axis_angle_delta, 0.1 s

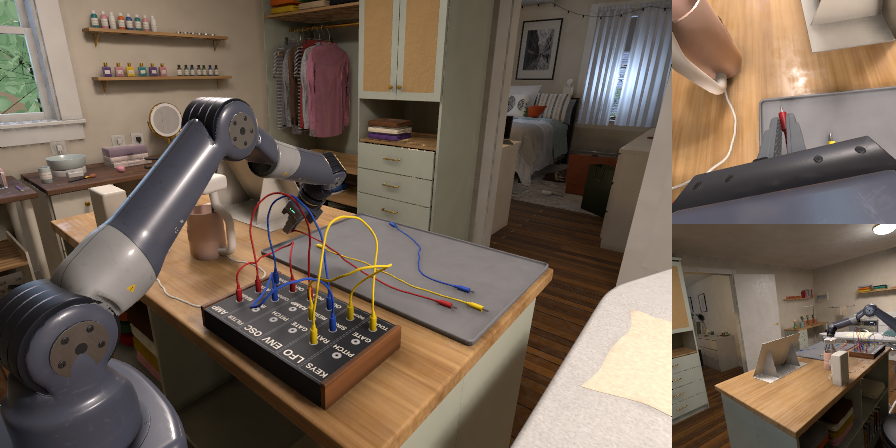R 657 250 84, -1 63 -78, 98 15 11, 10. Base. Camera -20 -544 470, 69 64 -34, 68 -74 -1

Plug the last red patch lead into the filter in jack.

position: -2.7 0.0 4.7; rotation: -0.73 -0.50 0.47 16.9; gripper: 0.0
base: 0.0 0.0 0.0
